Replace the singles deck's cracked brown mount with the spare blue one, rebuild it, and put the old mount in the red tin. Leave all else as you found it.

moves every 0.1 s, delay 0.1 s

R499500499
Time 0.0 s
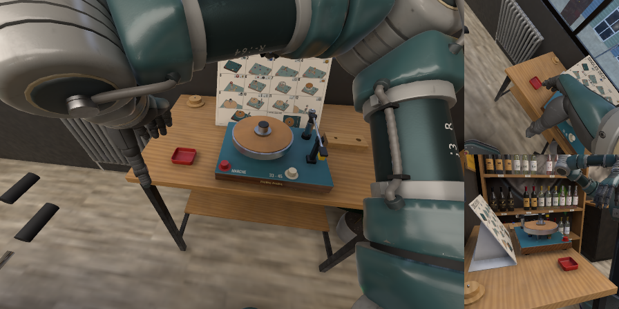C545 R461557304499600500473500596096t515488623i521606624m504606625r487607622l472604602e545511312

R499497499
R499490499e501492500
R500482498e501483500
R500476498e501478500
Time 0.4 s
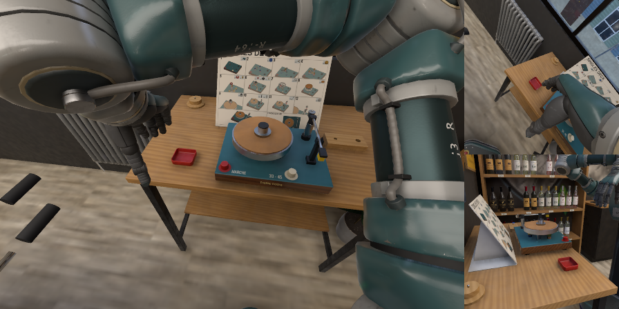C545 R461556304499600500473500596096t515488623i521606624m504606625r487607622l472604602e545511312

R499474498e501478500
R499477499e500479500
R499479499e500479500
R499481499e500480501
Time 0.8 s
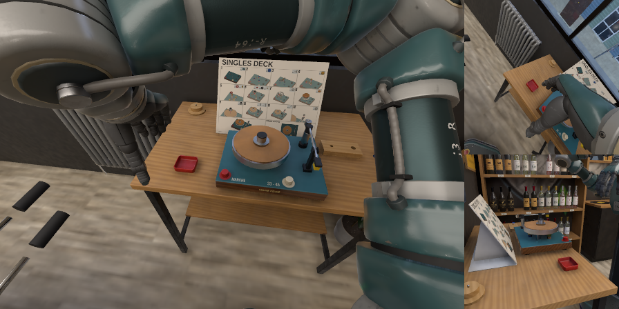C545 R461555304499600500473500596096t515488623i521606624m504606625r487607622l472604602e545510312

R499486499e500483502
hold
hold
hold
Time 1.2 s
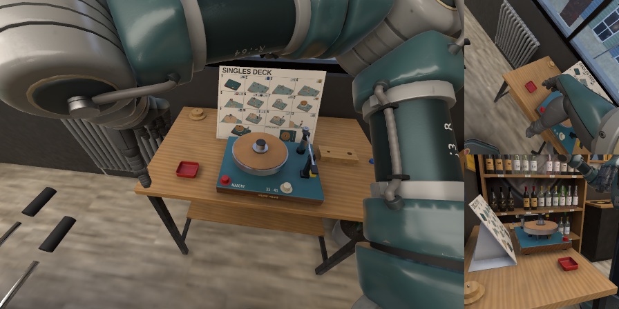C545 R461557304499600500473500596096t515488623i521606624m504606625r487607622l472604602e545511313

hold
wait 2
Ri499500500m500490500r500497501
Ri497500500m500466493r500476499l501488505
Ri495500500m501445471r501442481l505457504
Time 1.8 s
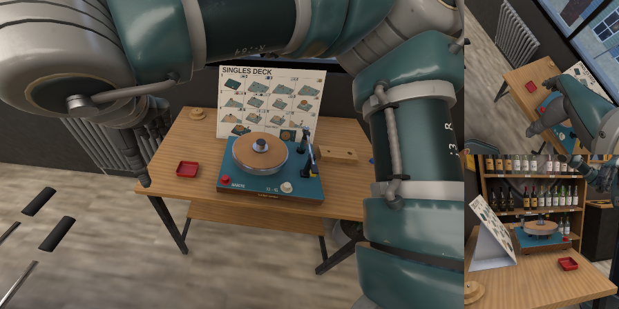C545 R461557304499600500473500596096t515488623i521606624m504600625r487604622l472604602e545511312

Ri495500500m502452457r502441455l507438480
Rm501474462r503464451l505451456
Rl503479459
Rm501498493l501498479
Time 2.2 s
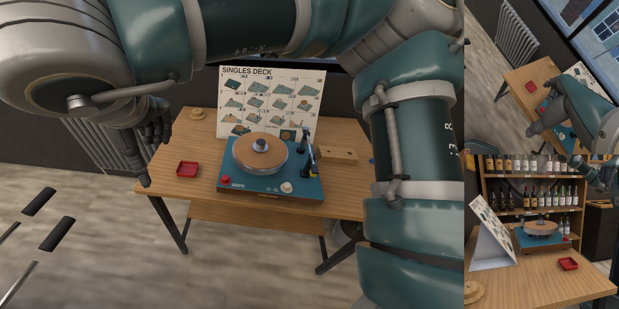C545 R461557304499600500473500596072t515488623i515605624m506544581r490540575l479538574e545511312

Rm501500495l500501492
Rr500500498
Rr500500498l500501497 B502497497
Rr500500498 B509488487
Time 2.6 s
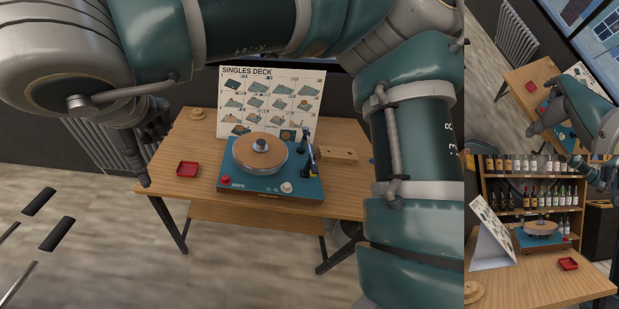C545 R461557304499600500473500596072t515488623i515605624m507544575r490540569l478539561e546511313

Rr500500498 B518475474
R503500502r500500498 B526464464
Rr500500498 B528461461
B525466466
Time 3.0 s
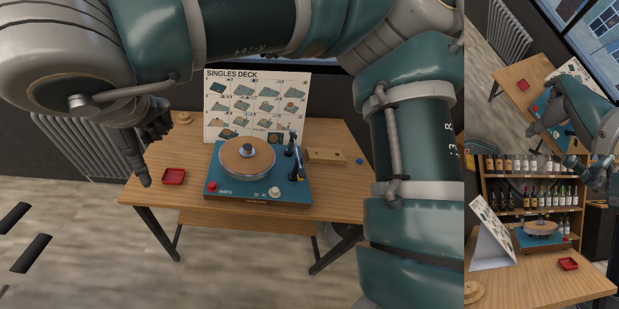C545 R462557305500600500473500596072t515488623i515605624m507544574r490540567l479539560e549511314

B516478477
hold
hold
hold
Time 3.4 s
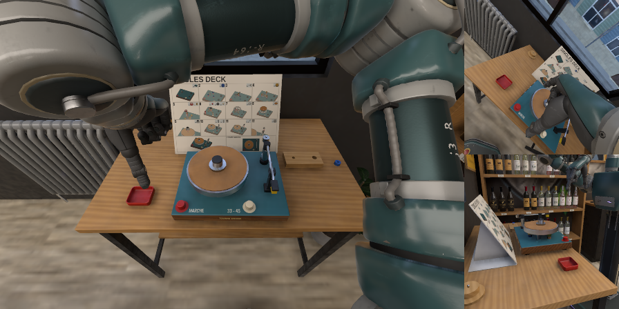C546 R461557303499600499473500596072t515488623i515605624m507544574r490540566l479539560e542510311

hold
hold
hold
hold
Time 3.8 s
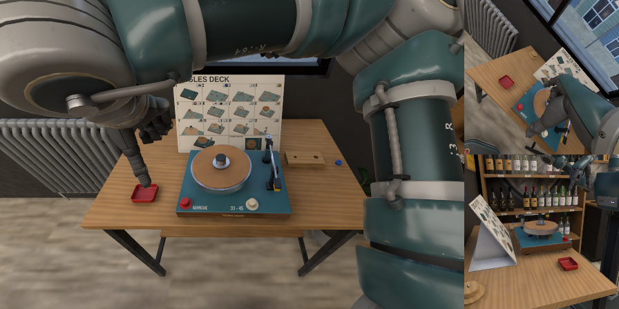C545 R462557304499600500473500596072t515488623i515605624m507544574r490540566l479539560e545511312

hold
hold
hold
hold
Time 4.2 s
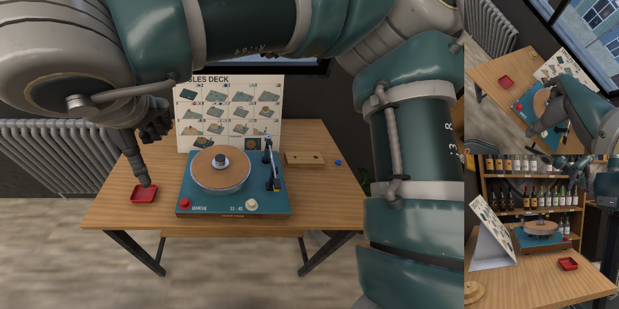C545 R461557304499600500473500596072t515488623i515605624m507544574r490540566l479539560e545511312

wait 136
R500501500i500498501
R504507506500498500500t500506502i500488502
R510514514500495500500t500511501i500483499
R516521521500492500500t500511501i500487497
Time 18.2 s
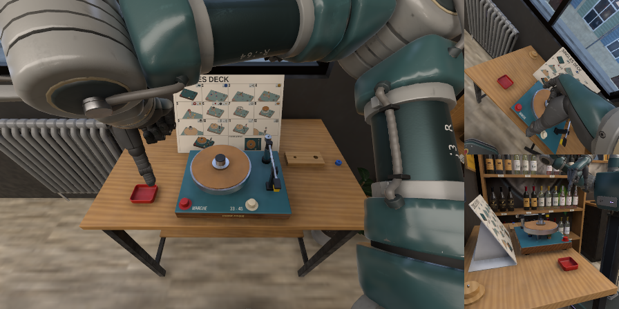C545 R464560307500600500470500595060t515493625i515593625m507544574r490540566l479539560e549514314

R519525526500491500500t500510499i500490489
R521528529500490500500t500509495i500495492
R521530531500489500500t500511489i500496492
R522531532501489500500t500511485i500496493
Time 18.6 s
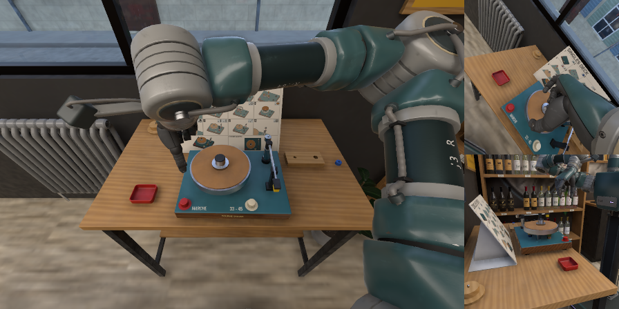C545 R472571320500600499456501590040t516508620i515583615m507544574r490540566l479539560e565528316

R522531532501490500500t501514496i501490496m500500499r500500499l500500499
R522530531500490500500t499498501i500499497m499500500r500501500l501500500
R522529530500489500500t500499496
R520527528501490500500t500507495i501494498m500500499r500500499l500500499
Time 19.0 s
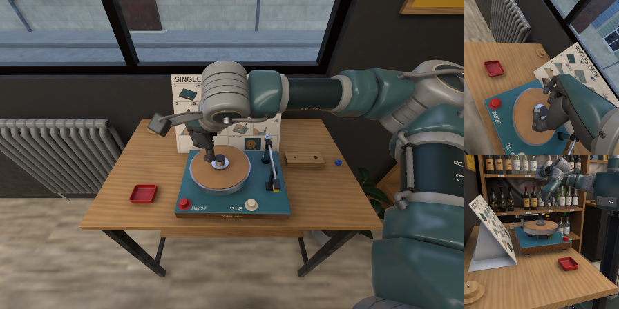C545 R482584334500600499443501582032t516514614i516578610m506544574r490540566l479539559e579541313

R517523524501492500500t500499496i500501499m501500500r499500500l499500500
R513518519501494500500t500502500i501496498m500500499r500500499
R510513513500496500500t500496498i499505500m500500501r500500501l500500501
R505507506500498500500
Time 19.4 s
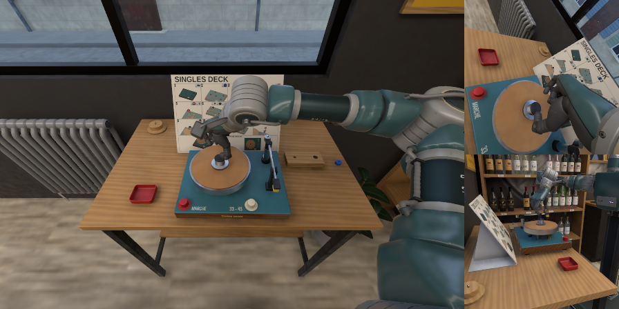C545 R488593343500600500435500576028t516517609i516576608m506544574r490540566l478539559e586547310

R501502502t500498499
hold
hold
hold
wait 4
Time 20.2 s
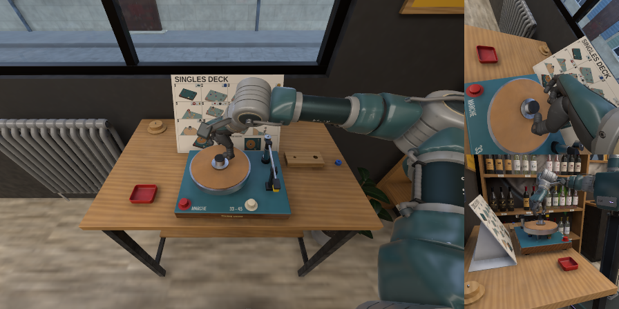C545 R488593344500600500435500576031t516515608i516579609m506544574r490540566l478539560e586547310

hold
R499499498
R498499497
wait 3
R501506498t501504498i501495499e503499498
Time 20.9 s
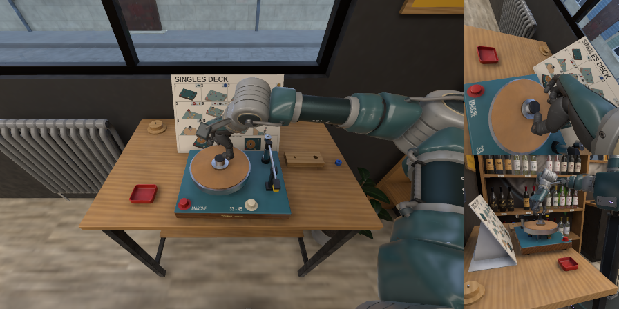C545 R488593344500600500435500576031t516515608i516579609m506544575r490540566l478539560e586547310

R502512497
R502517497
R501519497t500505499i500495499
R499516497i500495500
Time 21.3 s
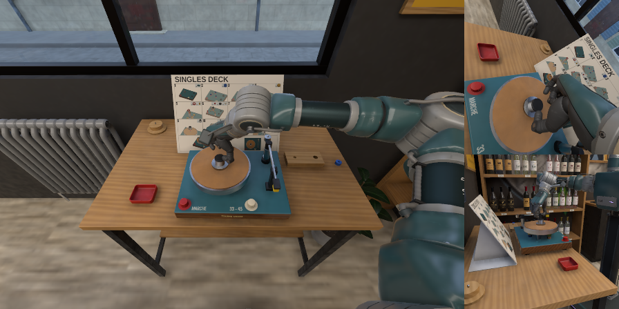C545 R489599343500600500435500576025t517519607i516574608m506544575r490540566l478539560e587549309

R499511498i501495500
R499506499t500502500i500495500
Ri501495500
Rt501503500i501495500
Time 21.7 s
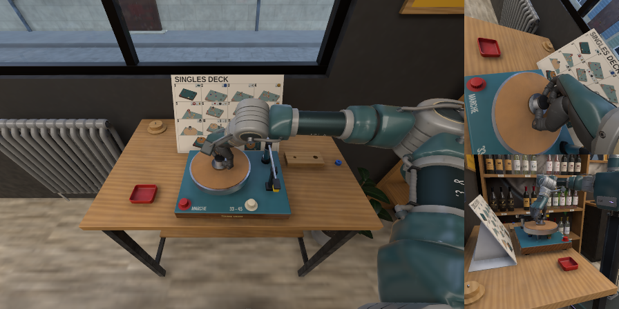C545 R489603343500600500435500576018t516523606i517568608m506544574r490540566l478539560e587551309

Rt500501500i500499499m500500499r500500499
Rt500503499i500497498m500500497r500500497l501500498
Rt500506498i501494497
Rm500500497r500500497l501500497
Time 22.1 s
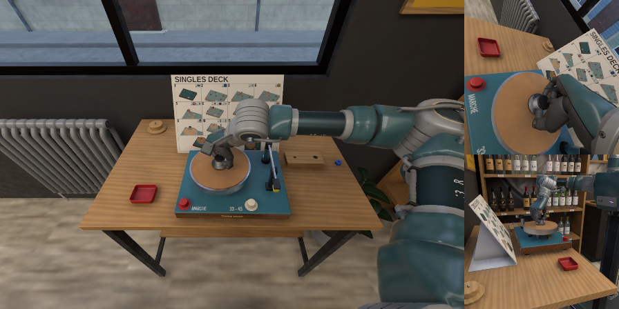C545 R489603343500600500435500576016t517524606i517567608m506544573r490540565l479539559e587551309

Rt500507498i501492497m500500497r500500497
R499499498m500500497r500500497l501500497
R499494499m500500497r500500497
R499488499m500500497r500500497l500500498
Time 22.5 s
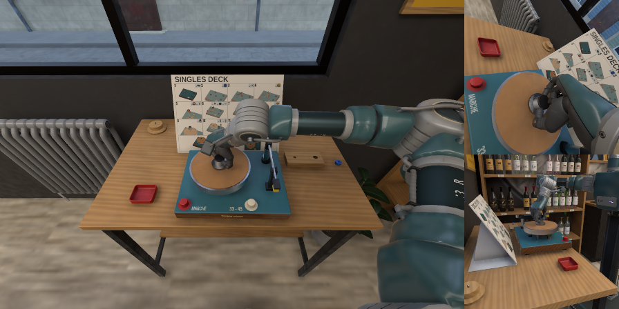C545 R489603343500600500435500576015t517525607i517567608m506544569r490540561l479539555e587550309

R499482499m500500497l500500498
R498479498m500500497r500501497l500500498
R494478496500501500500
R487480492500504500500m500501498l500501498
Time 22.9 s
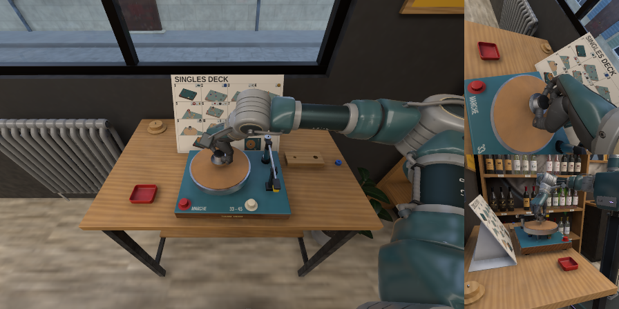C545 R488596343500600500435500576015t517525607i517567608m506544565r491540558l479539553e586547310

R474493485500508500500
R463507478501511499500t501506497m500501498r499501499l500501499
R456514474501512499500e451496524
R455516473500513500500e444497522
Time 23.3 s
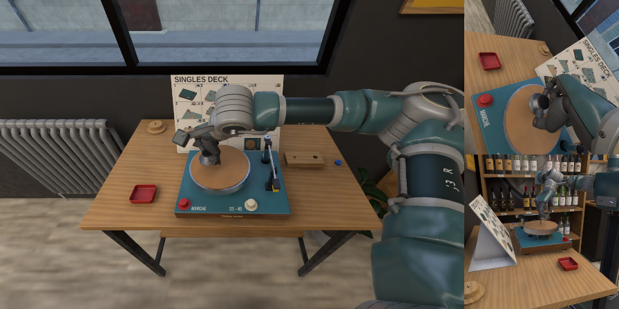C545 R477595336500600500445500583016t517525607i517567608m506545563r490541557l479541551e571545318

R456519473500514500500r500502499l500501499
R458523474500513500500
R461529476501512500500
R464533478501511500500
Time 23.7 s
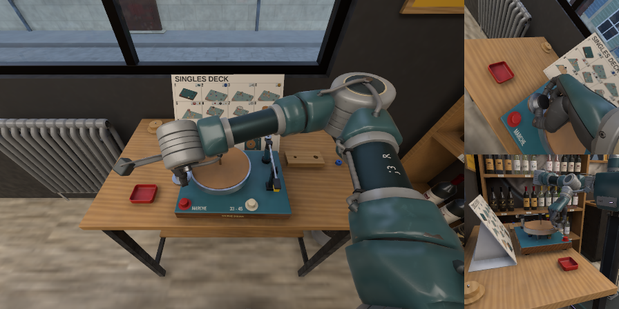C545 R459604325500600500462501592016t517525607i517567608m506545562r490543556l478542550e545548324

R465536478500511500500
R467536479500510500500
R474534483501508500500
R482531488501506501500
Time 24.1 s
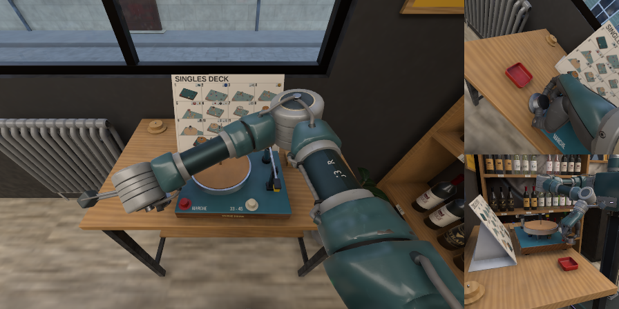C545 R445620316501600500476500597016t518525607i517567608m506545562r490543556l478542550e524558324

R491525494
R497518498500501500500
R500509499
hold
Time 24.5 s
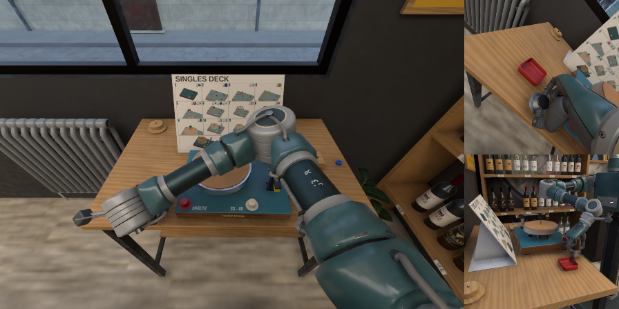C545 R441630315500600500481500598016t518525607i517567608m506545562r490543556l478542550e520563323

hold
hold
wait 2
R500500499
R500501499
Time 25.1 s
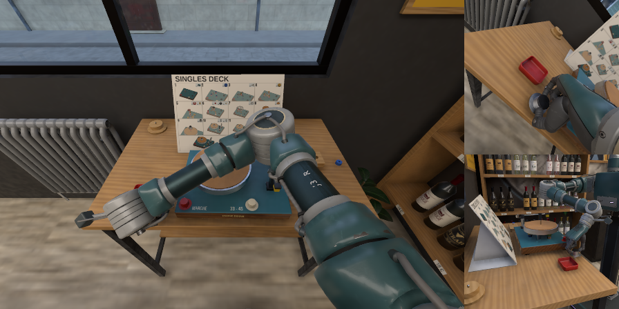C545 R441630315500600500481500598016t518525607i517567608m506545562r490543556l478542550e520563323

R500502499
R499502499
R499502499t499506497
R500502499
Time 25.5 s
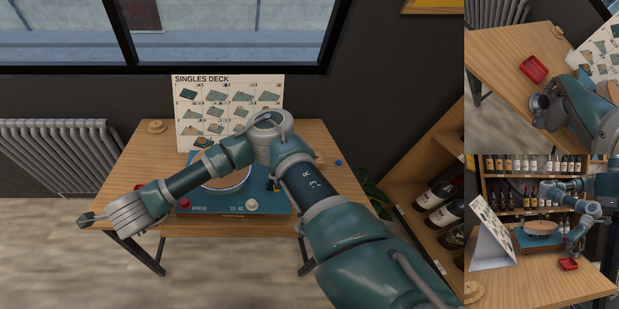C545 R441632315500600500481500598016t517525607i517567608m506545562r490543556l478542550e520564323

R500502499
R500499499
hold
hold
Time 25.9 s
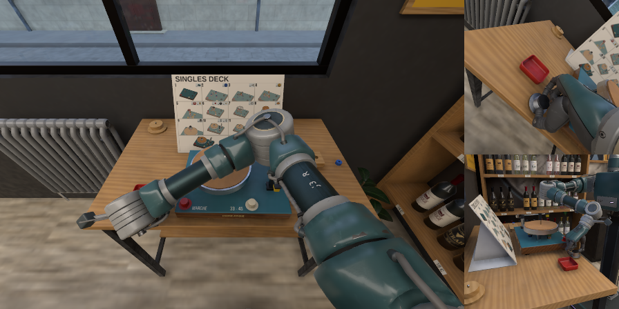C545 R441632315500600500481500598016t517525606i517567608m506545562r490543556l478542550e520564323

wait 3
R500500499t499504498i501494498
Rt500502499i500498499
Rt500499500i500501500
Rt500498500i500501500
Rt500497500i500502500
Rt500497500i500502500
Rt499495500i499506500m500499502r500499501l500499501
Rm500499506r500499502l500499503
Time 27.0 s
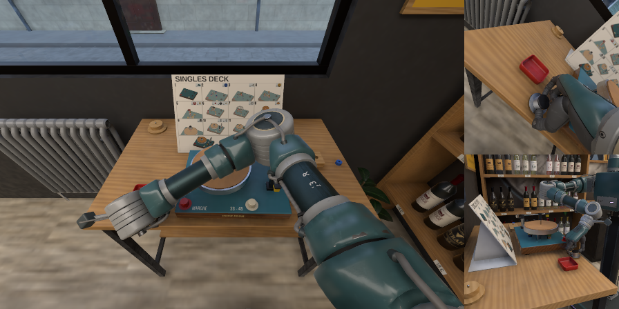C545 R441632315500600500481500598021t517522606i517571608m506545562r490543556l478542550e520564323

Rr500498506l501498506
Rt500499500m500500506r500499504l500500504
Rm500500506r500499506l500500502
R499499499r500499505l500500502
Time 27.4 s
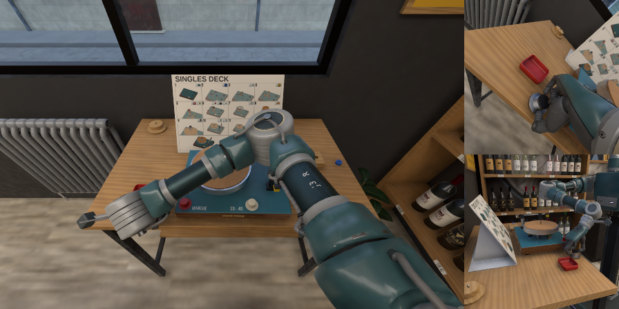C545 R441632315500600500481500598026t516518607i516575608m506544570r490541561l478540556e520564323

R499497499m500500503
R500493499i500500499
R500489499m500500501r500500501l500500502
R499482499
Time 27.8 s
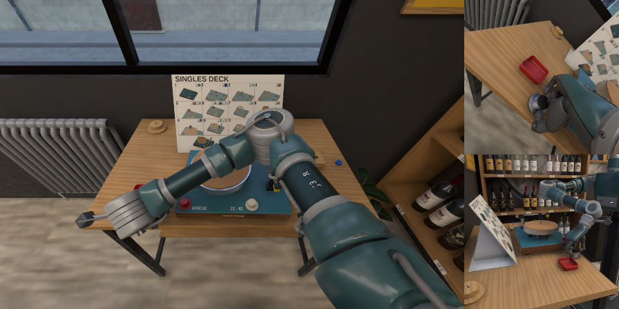C545 R441630315500600500481500598026t516518606i516575608m506544574r490540565l478540557e520562323

R499479499l501500501
R500485499l501500501
R500494499
Rl500499501
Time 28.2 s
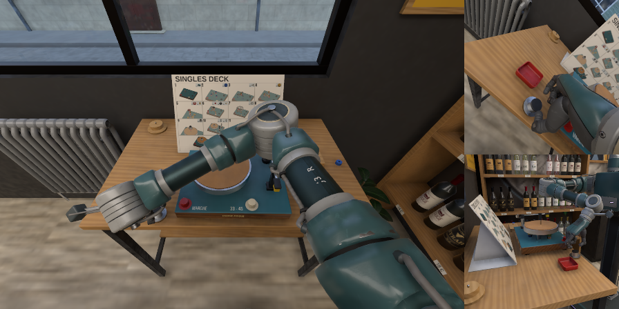C545 R441623315500600500481500598026t516518606i516575607m506544574r490540566l479540559e521559323

hold
R501499500t500503500i500498500
R508494504500497500500t501508500i501492501
R517488509500494500500t501506500i500499500
R527482514500492500500t500502499i500498499m500500499r500500499l500500499
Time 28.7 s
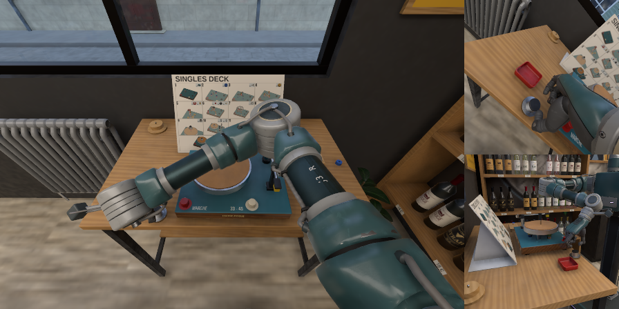C545 R444622316500600500478500597019t517523607i517571608m506544574r490540566l478539560e526556324

R532478518500490500500t500499500i500496500m500499500r499500500l501500500
R536475520500489500500t500503500i500495500m500500501r499500500
R537475521499488500500t501503500i501496500m500500501r500500501
R538476522499488500500t501504500i501497500
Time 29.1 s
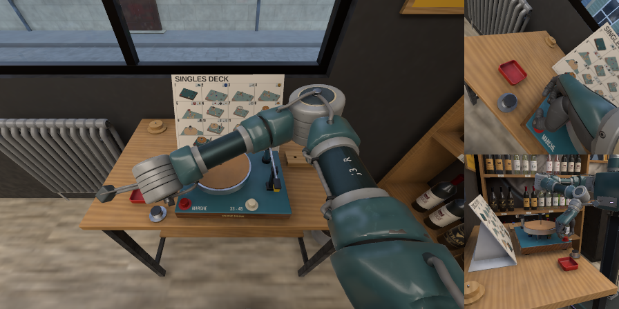C545 R458612324500600500463500593015t517525606i517567608m506543574r490540566l479539560e549549324

R539477522500488500500
R540479522500487500500t500502500i500498500
R540482522500487500500t500500499i500498499m500500499r500500499l500500499
R537485521500489500500t500499500i499500500m500500499l500501500
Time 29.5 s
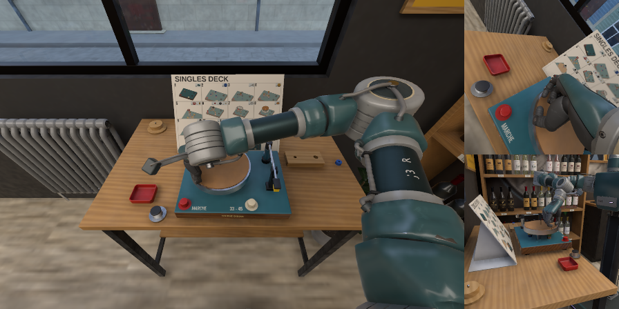C545 R474603334500600500447500585010t517529606i518565608m506543575r490540566l479539560e574545317

R532487519500490499500t500499500i500499500
R524490515500492499500t500503499i500496499m500500499r500500498l500500499
R517493510500494500500t500501500i500499500m500500501r500500501l500499500
R509496504t500501501i500501501r500500501
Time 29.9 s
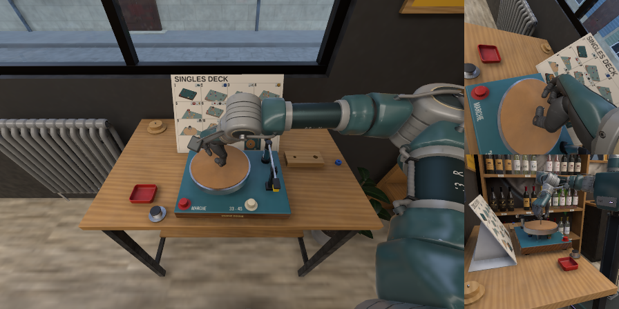C545 R487598342500600500436500577009t517529606i518562607m506543573r490540565l479539559e586545310

R503498500500499500500t500500501l500500501
hold
R499500499
hold
hold
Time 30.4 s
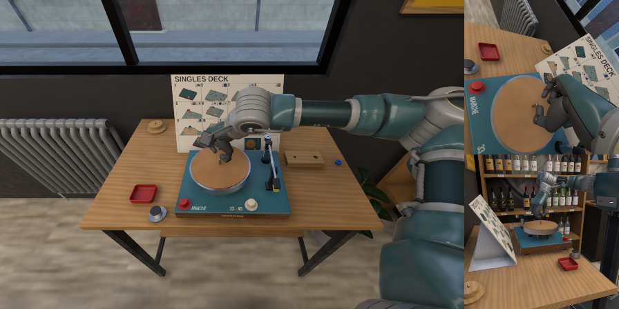C545 R488597343500600500434500575009t517530606i518564608m506543575r490540566l478539560e587545309

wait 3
R500505499t500505500i500495500
R501511500
R501515500i501494500
R501515500t500502500i501494500
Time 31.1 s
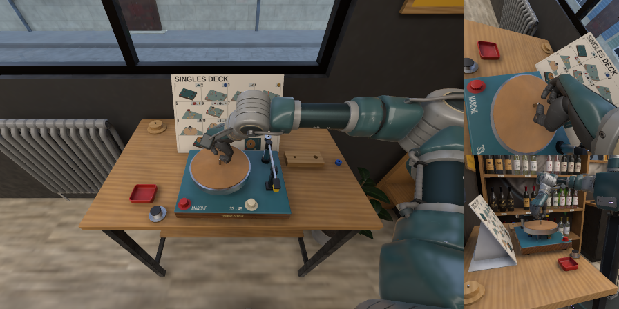C545 R489600343500600500434500575003t517534607i518560608m506543575r490540566l478539560e587547309

R500513499i501494500
R499510499t500502500i500494500
Rt500501500i500498500
Rt500501498i500498498m500500499r500500499l501500499
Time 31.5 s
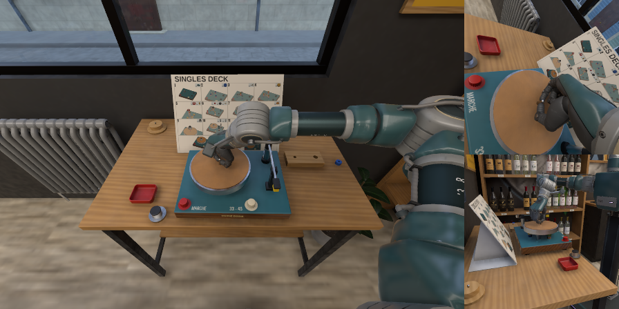C545 R489605344500600500434500575000t517535607i519554609m506543575r490540566l478539560e587549309

Rt501502498i501497497m500500497r500500497l501500497
hold
Rt501504499i501496499m500500497r500500497l501500497
Rm500500497r500500497l500500497
Rm500500497r500500497
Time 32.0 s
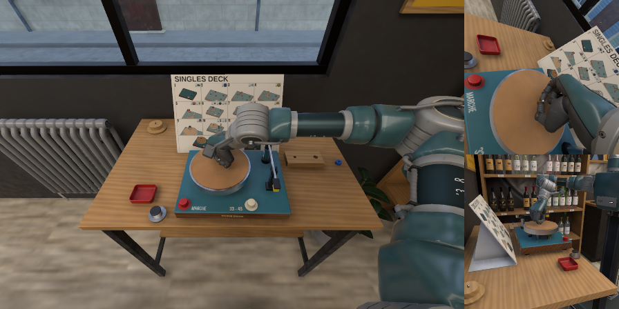C545 R489606344500600500434500575000t518535606i519553608m507544570r490540562l479539556e587549309

R499500498i500496498m500500497r500500497l500501498
Rt501506497i501494496m500500497r500501498
Rt502515491i503486490l500501499
Rt503524484i505478482m500501498r500501499l500501499
Rt504526480i506475478m500501498r500501499l500501498
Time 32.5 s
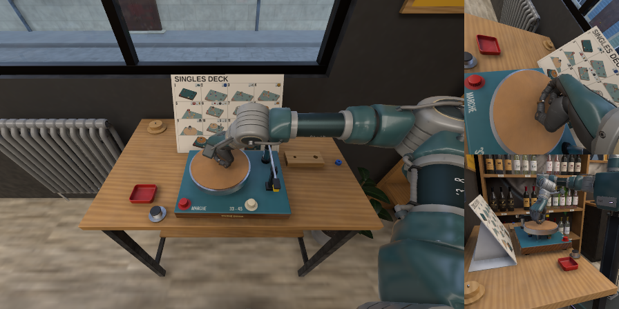C545 R489606344500600500434500575000t518536606i519553608m507544567r490540559l479540554e587549309

Rt504527480m500501498r500501498
Ri507474477m500500498
Rm500500498r499501498l500501499
hold
hold
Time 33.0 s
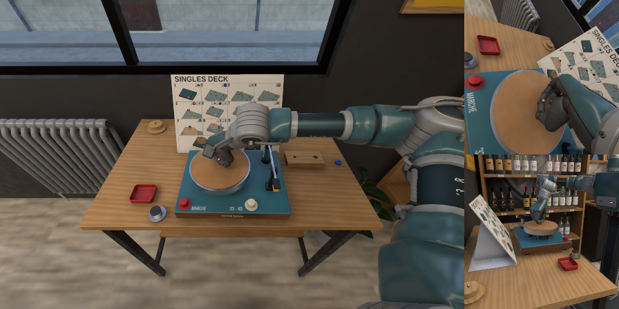C545 R489606343499600500434500575000t517537606i519554609m507545563r490542557l478542551e587549309

R500499499501500502500
R500497498502500503500
R501495498503500503500
R500493499503500503500
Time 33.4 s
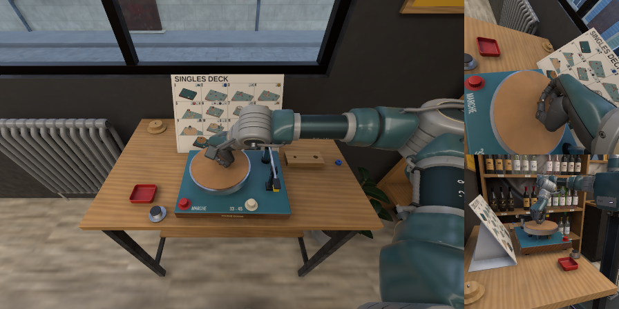C545 R489605343496600502434496575000t517538606i519554609m507545563r490542556l478542551e589550308

R500491499
R499491499i507473474r500501499
R499491499
R499492499
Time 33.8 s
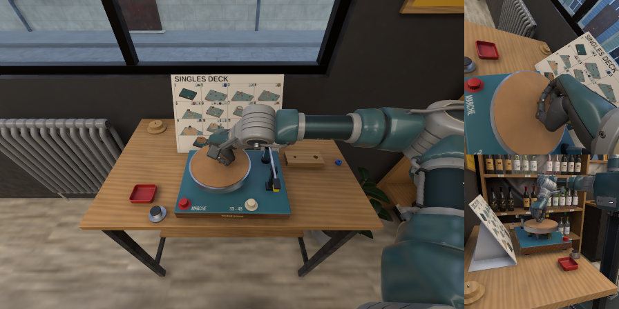C545 R489603343494600504435493575000t517538606i519554609m507545563r490543556l478542551e590550307

R500494499
R500494499
hold
hold
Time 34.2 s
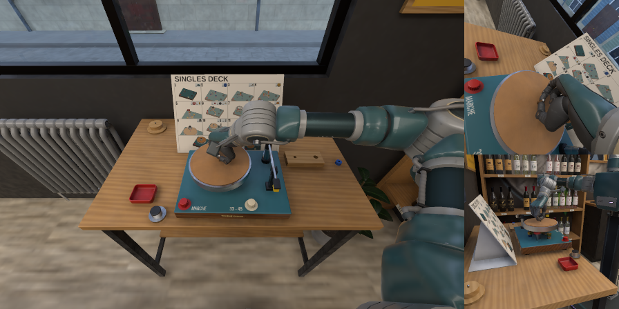C545 R489601343494600504435493575000t517538606i519554609m507545563r490543556l478542551e590549307

hold
R499495499
R499491499
R499487499
R500486499
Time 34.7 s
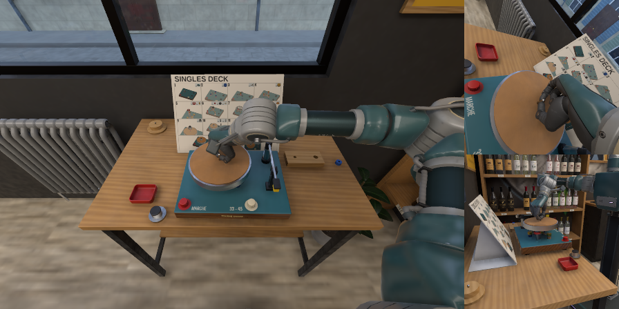C545 R489599343494600504434494575000t517538606i519554609m507545563r490543556l478542551e590548307

R500488499499500500500
R500490498
R502485498500501500500
R506479498501502500500
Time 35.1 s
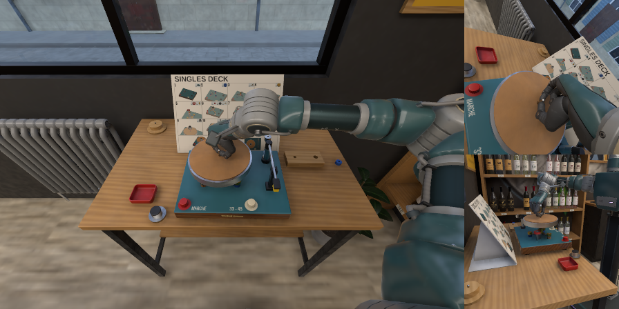C545 R490595343494600503435494575000t517538606i519554609m507545563r490543556l478542551e590546306

R518479496500503500500e515493486
R530483494500505500500e523496478
R540486493500507500500e530503471
R545487492500508500500e532507466
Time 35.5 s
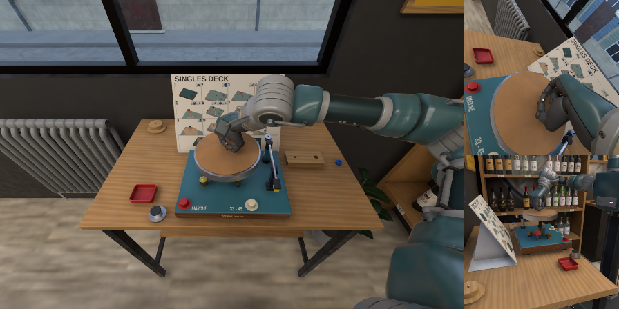C545 R499588342494600504439494579000t517538606i519554609m507545563r490543556l478542551e599545298

R548487492500508500500e532507461
R550488492499509500500
R551491492499509500500
R551495492500509499500
